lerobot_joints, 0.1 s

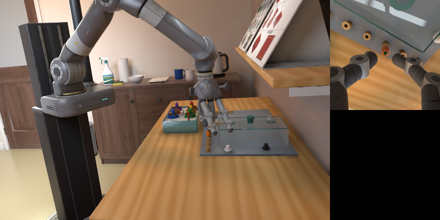R joints -15 42 13 89 -25 58 47, 612 252 87, -1 1 -100, 85 -53 -2, 23, tips 0 -25 176, 30 125 157, 0 22 178, -30 124 157. Torso joints 702. Base. Camera 1184 -564 422, -67 69 -26, 73 68 -9
{"j1.pos": -15.1, "j2.pos": 42.3, "j3.pos": 12.6, "j4.pos": 89.3, "j5.pos": -25.2, "j6.pos": 58.3, "j7.pos": 47.0, "grip.pos": 15, "thumb_x.pos": 0.0, "thumb_y.pos": -24.6, "thumb_z.pos": 175.8, "index_x.pos": 30.3, "index_y.pos": 124.6, "index_z.pos": 157.0, "middle_x.pos": 0.0, "middle_y.pos": 21.7, "middle_z.pos": 178.4, "ring_x.pos": -30.3, "ring_y.pos": 124.5, "ring_z.pos": 157.1, "t1.pos": 702.3, "forward.pos": 0.0, "left.pos": 0.0, "turn_left.pos": 0.0}

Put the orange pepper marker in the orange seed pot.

{"j1.pos": -15.3, "j2.pos": 43.5, "j3.pos": 12.3, "j4.pos": 89.5, "j5.pos": -24.9, "j6.pos": 56.6, "j7.pos": 47.7, "grip.pos": 15, "thumb_x.pos": 0.0, "thumb_y.pos": -24.3, "thumb_z.pos": 175.7, "index_x.pos": 30.3, "index_y.pos": 124.5, "index_z.pos": 157.1, "middle_x.pos": 0.0, "middle_y.pos": 21.8, "middle_z.pos": 178.4, "ring_x.pos": -30.3, "ring_y.pos": 124.8, "ring_z.pos": 157.4, "t1.pos": 702.3, "forward.pos": 0.0, "left.pos": 0.0, "turn_left.pos": 0.0}
